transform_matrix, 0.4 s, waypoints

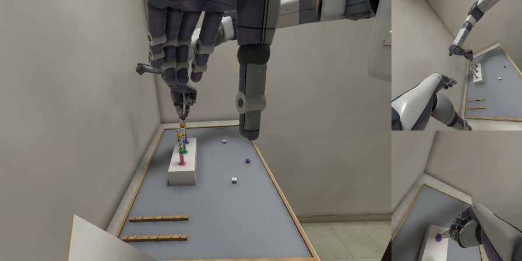R 563 -337 187, 0 0 -100, -35 -94 0, 2, tips 16 38 125, 24 53 124, 5 56 127, -10 43 56, -22 42 51. L 479 151 363, 11 -23 -97, -40 88 -26, 96, tips 15 12 123, 21 -106 124, 4 -106 125, -13 -107 122, -28 -104 102. Base. Camera 493 349 408, 3 -92 -39, -100 -1 -7
right matrix: 0.938 -0.345 0.000 0.563 -0.345 -0.938 -0.002 -0.337 0.001 0.002 -1.000 0.187; gripper: 0.002; thumb: 0.016 0.038 0.125; index: 0.024 0.053 0.124; middle: 0.005 0.056 0.127; ring: -0.010 0.043 0.056; little: -0.022 0.042 0.051
left matrix: -0.910 -0.399 0.109 0.479 -0.414 0.880 -0.233 0.151 -0.003 -0.257 -0.966 0.363; gripper: 0.096; thumb: 0.015 0.012 0.123; index: 0.021 -0.106 0.124; middle: 0.004 -0.106 0.125; ring: -0.013 -0.107 0.122; little: -0.028 -0.104 0.102
base: 0.000 0.000 0.000

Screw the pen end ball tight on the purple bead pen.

right matrix: 0.976 -0.217 -0.003 0.563 -0.217 -0.976 0.002 -0.337 -0.003 -0.002 -1.000 0.186; gripper: 0.000; thumb: 0.017 0.040 0.124; middle: 0.005 0.055 0.126; little: -0.021 0.042 0.051
